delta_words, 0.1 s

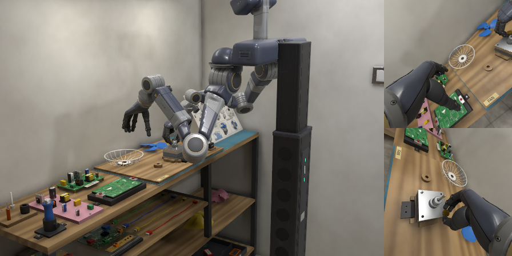R -99 567 1991, 1 100 2, -92 1 -38, 16, tips 13 31 124, 24 63 124, 6 63 124, -10 42 56, -22 42 51. L -220 435 1691, 0 100 0, 71 0 -70, 96, tips 15 9 124, 21 -102 125, 4 -102 125, -12 -103 122, -27 -100 105. Base. Camera 1476, 0 24 97, 100 2 0

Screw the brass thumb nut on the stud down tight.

R right 0 tipnear 1 ccw 24 open 1t500499500i500499500m500500500r500499502l500499501 L right 0 tipaway 0 close 1t500500500i500499500m500500500r500500500l500498500 B500500500
